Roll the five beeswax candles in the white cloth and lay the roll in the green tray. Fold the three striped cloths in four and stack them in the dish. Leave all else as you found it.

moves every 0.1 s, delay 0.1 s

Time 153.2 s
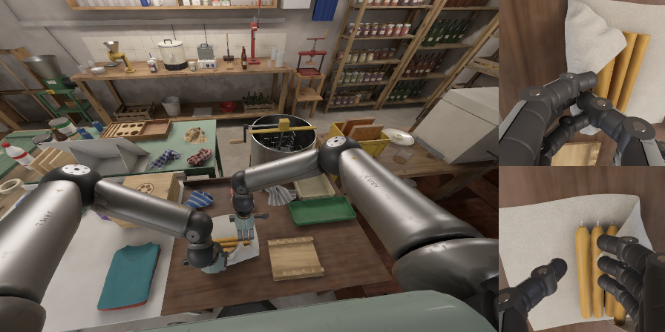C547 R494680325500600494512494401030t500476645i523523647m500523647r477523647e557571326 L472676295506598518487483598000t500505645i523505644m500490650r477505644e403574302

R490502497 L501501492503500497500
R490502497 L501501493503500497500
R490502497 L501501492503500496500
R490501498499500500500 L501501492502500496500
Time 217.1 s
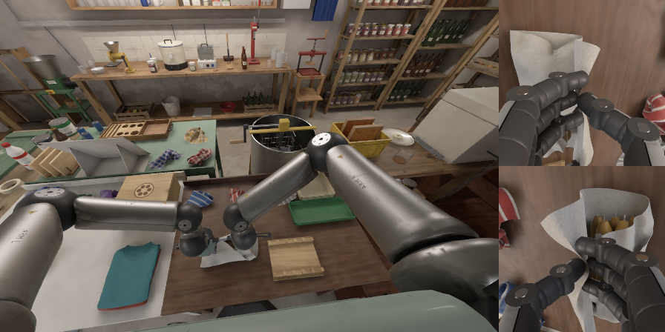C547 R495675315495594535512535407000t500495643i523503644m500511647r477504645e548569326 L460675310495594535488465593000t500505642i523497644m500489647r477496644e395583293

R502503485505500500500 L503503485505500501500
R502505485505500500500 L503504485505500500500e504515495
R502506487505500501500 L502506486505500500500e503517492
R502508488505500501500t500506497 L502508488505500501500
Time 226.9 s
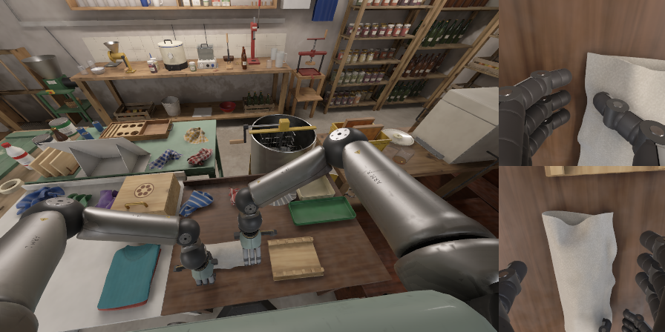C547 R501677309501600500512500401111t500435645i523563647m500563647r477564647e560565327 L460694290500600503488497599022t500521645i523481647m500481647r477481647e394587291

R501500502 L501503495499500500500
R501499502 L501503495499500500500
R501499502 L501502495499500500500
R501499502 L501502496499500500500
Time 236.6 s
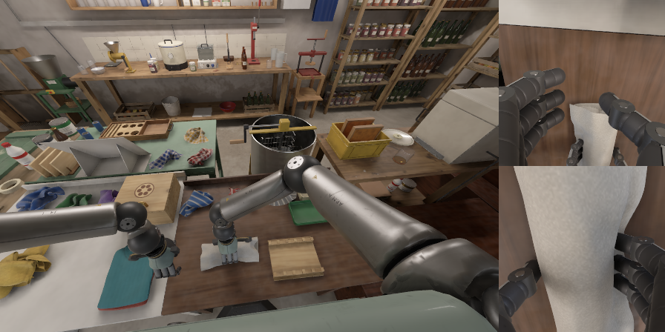C547 R479698310501600500513500401067t500451645i523536647m500536647r477536647e537580320 L430674293500600500488500599034t500526645i523475647m500475647r477475647e370567271

hold
Rm500494499r500495499
Ri500495500r500495500
Ri500495500r500495500
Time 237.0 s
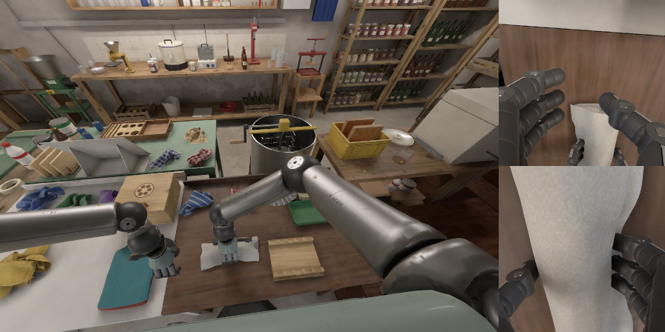C547 R479698310501600500513500401067t500449645i523534647m500534647r477534647e537580320 L430674293500600500488500599034t500526645i523475647m500475647r477475647e370567271

Ri500495500m500495500r500495500
Ri500494500m500495500r500495500
Rm500495500r500494500
Rm500494499
Rt500504500i500494499
Ri500494499m500494499r500494499
Ri500494499r500494499
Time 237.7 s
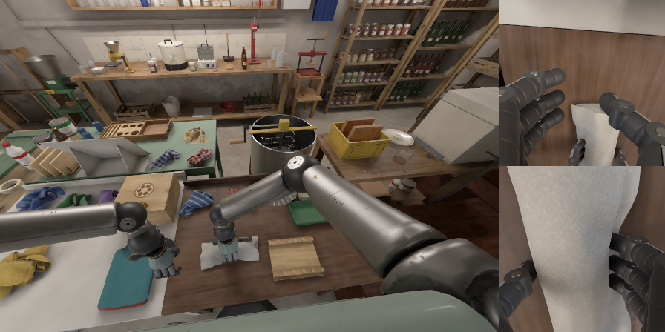C547 R479698310501600500513500401067t500447644i523532647m500532647r477532647e537580320 L430674293500600500488500599034t500526645i523475647m500475647r477475647e370567271

hold
Rt500505501m500494500
Ri500494500r500494500
Rt500505501
Ri500494499m500497499
Rt500505500i500493499m500498499r500493499
Rt500507501i500496499m500496499r500497499
Rt500514500i500493498m500493498r500494498
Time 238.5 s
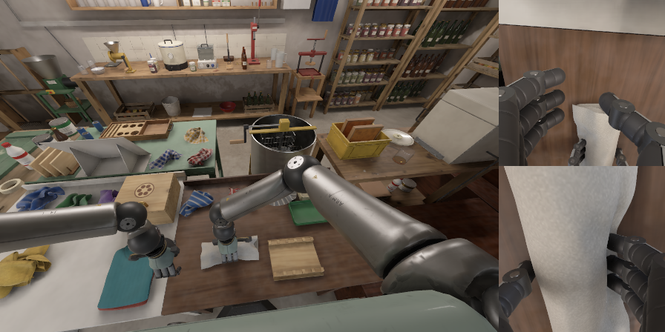C547 R479697310501600500513500401067t500446644i523530647m500530647r477530647e537580320 L430674293500600500488500599034t500526645i523475647m500475647r477475647e370567271

Rt500520500i500491498m500491498r500491498
Rt500521500i500490498m500490498
R501499499
Ri500490498
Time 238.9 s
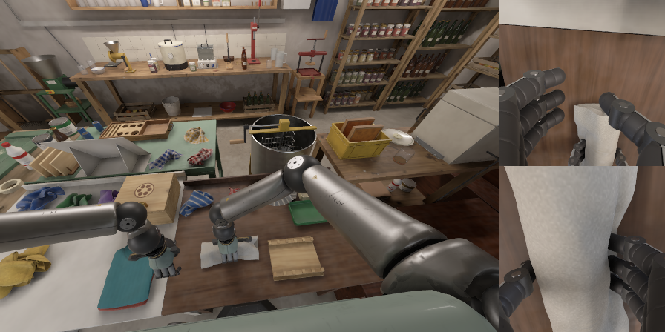C547 R479698310501600500513500401065t500448645i523530647m500530647r477530647e537580320 L430674293500600500488500599034t500526645i523475647m500475647r477475647e370567271

R501498499t500519499
R501497499
R501496499t500518499
R501495499
R501495499500501500500
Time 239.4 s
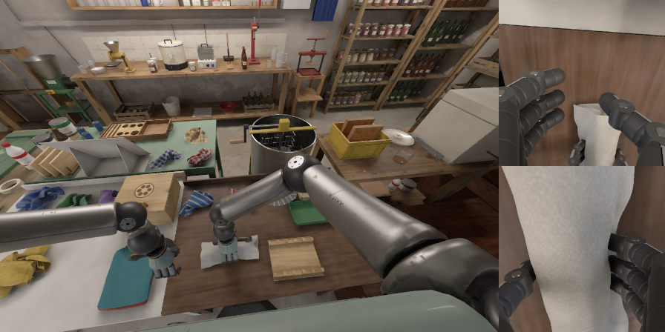C547 R479697310501600500513500401065t500448645i523530647m500530647r477531647e537580320 L430674293500600500488500599034t500526645i523475647m500475647r477475647e370567271

R501496499i500491498
R501496499t500517500m500491498
R501496500r500491498
R501495500
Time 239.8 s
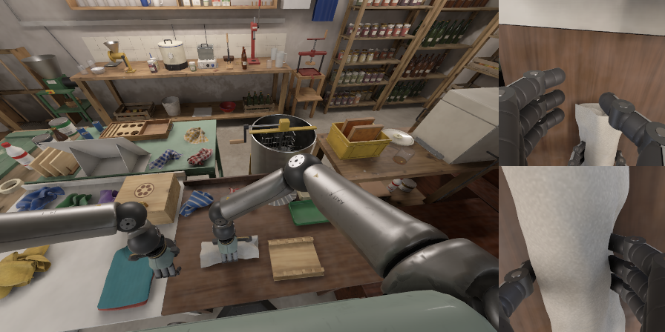C547 R479696310501600500512500401065t500448645i523529647m500530647r477531647e538579321 L430674293500600500488500599034t500526645i523475647m500475647r477475647e370567271

R501495499
R500495499
R500496499
R501496499500500501500
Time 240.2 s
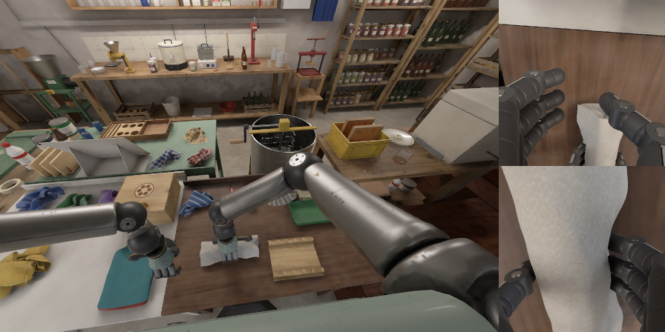C547 R479694310501600500512500401065t500448645i523529647m500530647r477530647e538578321 L430674293500600500488500599034t500526645i523475647m500475647r477475647e369567271

hold
hold
R501498499
hold
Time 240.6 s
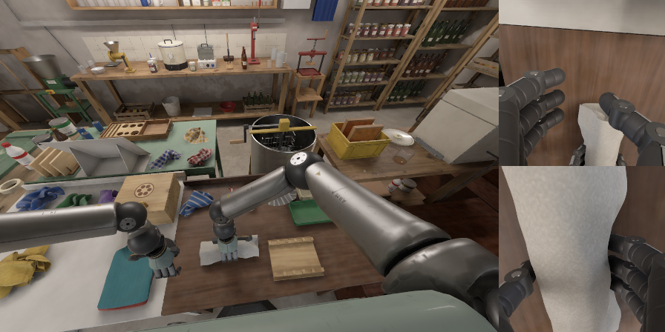C547 R479694310500600500512500401065t500448645i523529647m500530647r477530647e538578321 L430674293500600500488500599034t500526645i523475647m500475647r477475647e370567271

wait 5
R501495499
R501491500e498492502
R501486500
R502483499
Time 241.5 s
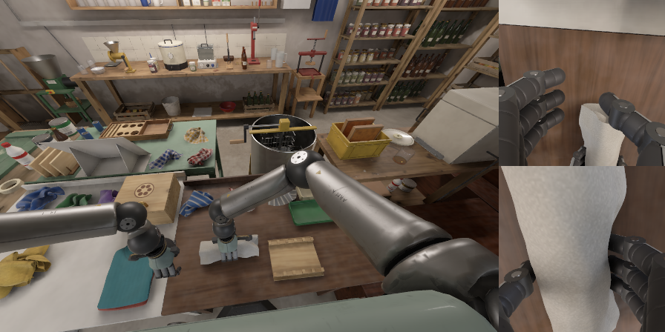C547 R479692310500600500512500401065t500448645i523529647m500530647r477530647e538575322 L430674293500600500488500599034t500526645i523475647m500475647r477475647e370567271

R504480501501500500500
R507479502
R511481503
R516485505
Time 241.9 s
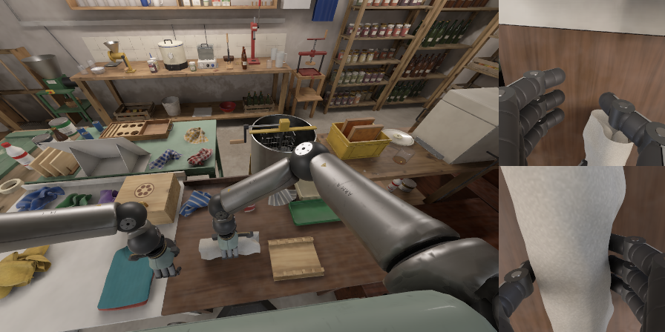C547 R481684311500600501512501401065t500448645i523529647m500530647r477530647e542570325 L430674293500600500488500599034t500526645i523475647m500475647r477475647e370567271

R519491507
R521495507501500500500
R522498507
R522498507
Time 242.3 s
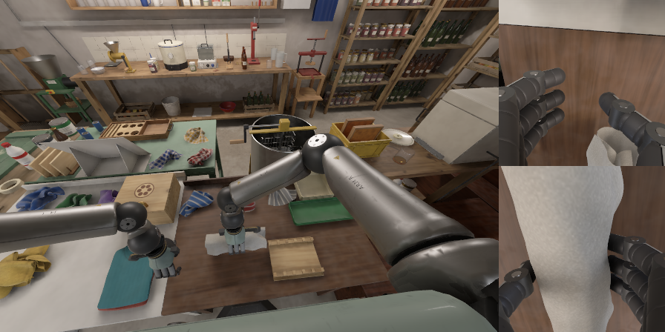C547 R489681314500600502512502401065t500448645i523529647m500530647r477530647e551567326 L430674293500600500488500599034t500526645i523475647m500475647r477475647e369567271

R521497507
R521497507501500500500
R522497507
R521497507501500500500e516494501
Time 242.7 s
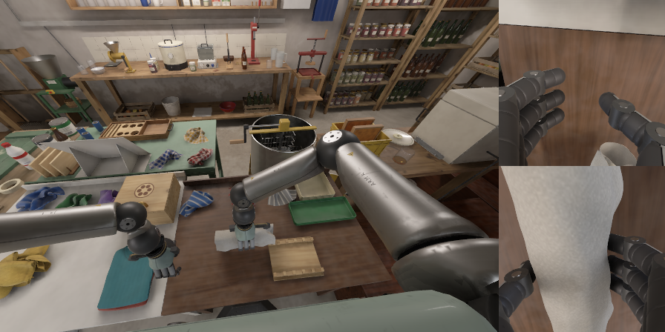C547 R498680318500600502512502401065t500448645i523529647m500530647r477530647e559565327 L430674293500600500488500599034t500526645i523475647m500475647r477475647e369567271

R521497507e517493501
R521497507e518495500
R522497507501500501500e519495499
R522497507e520493499
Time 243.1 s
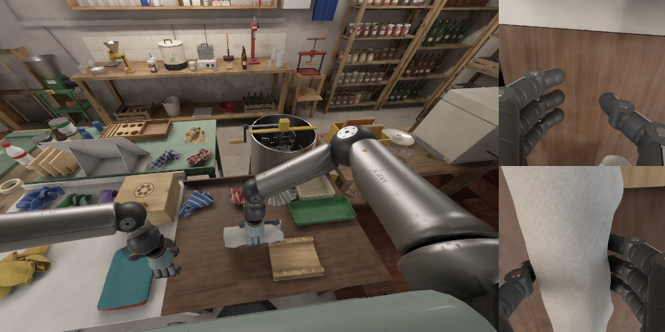C547 R507679322500600503512503401065t500448645i523529647m500530647r477530647e567562327 L430674293500600500488500599034t500526645i523475647m500475647r477475647e369566271

R522498507501500500500
R521497507
R521497507
R521498507501500500500e523503495
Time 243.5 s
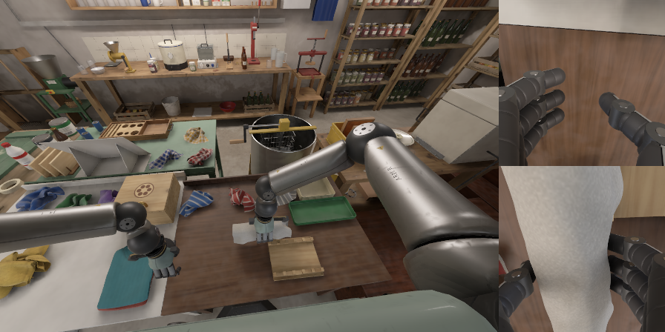C547 R516679326500600504512504401065t500448645i523529647m500530647r477530647e576560327 L430674293500600500488500599034t500526645i523475647m500475647r477475647e369567271

R521498507e524505494
R522498506e523502494
R521497507501500500500
R521497507
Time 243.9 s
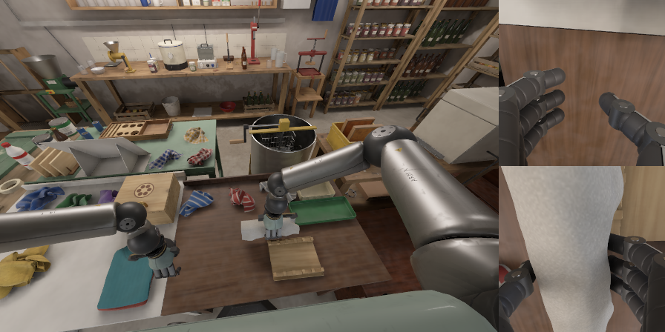C547 R525679329499600505512505401065t500448645i523529647m500530647r477530647e586561324 L430674293500600500488500599034t500526645i523475647m500475647r477475647e369567271

R521498507501500500500
R521499507
R520499508501500500500e520502492
R521499508e522506490
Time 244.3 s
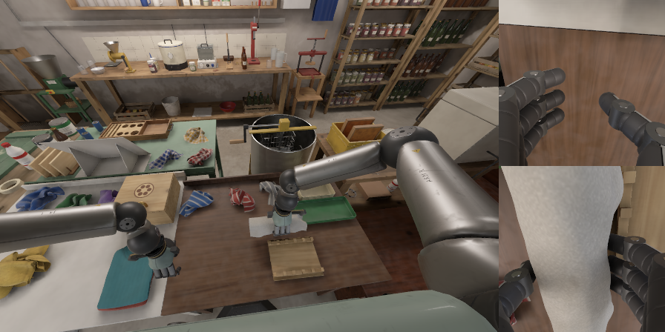C547 R534679333500600506512506401065t500448645i523529647m500530647r477530647e594561321 L430674293500600500488500599034t500526645i523475647m500475647r477475647e369566271

R521499507501500500500
R521499507
R521498508502500501500
R520499507
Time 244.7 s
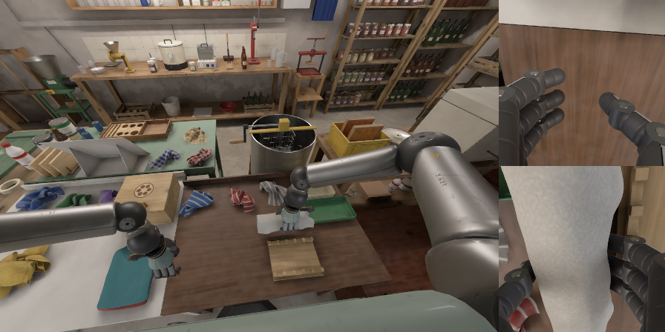C547 R543679337499600508512508401065t500448645i523529647m500530647r477530647e602561317 L430673293500600500488500599034t500526645i523475647m500475647r477475647e369566270

R521499507501500500500
R521499507
R521499507501500500500
R520499507e513505490
